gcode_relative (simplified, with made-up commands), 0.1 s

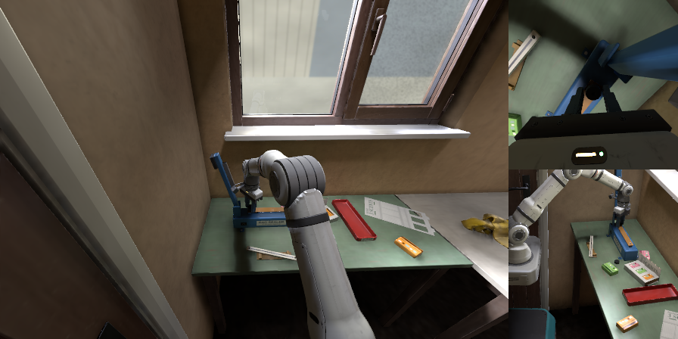R 622 274 105, -1 4 -100, 64 76 2, 36. Camera 13 164 688, 85 13 -51, 15 -99 0

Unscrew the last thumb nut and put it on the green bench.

G4 P0
